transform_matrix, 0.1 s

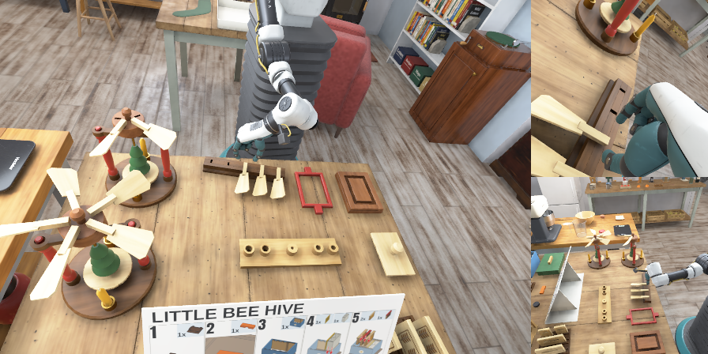R 528 -281 72, 0 0 -100, -29 -96 0, 24, tips 15 20 124, 15 74 125, 6 44 74, -10 40 66, -21 39 60. Base. Camera 1149 -486 714, -61 28 -74, 24 96 17
matrix: 0.957 -0.290 -0.001 0.528 -0.290 -0.957 0.003 -0.281 -0.002 -0.003 -1.000 0.072; gripper: 0.024; thumb: 0.015 0.020 0.124; index: 0.015 0.074 0.125; middle: 0.006 0.044 0.074; ring: -0.010 0.040 0.066; little: -0.021 0.039 0.060
base: 0.000 0.000 0.000

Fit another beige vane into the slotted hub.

matrix: 0.957 -0.290 -0.001 0.528 -0.290 -0.957 0.003 -0.281 -0.002 -0.003 -1.000 0.069; gripper: 0.023; thumb: 0.015 0.022 0.124; index: 0.015 0.071 0.125
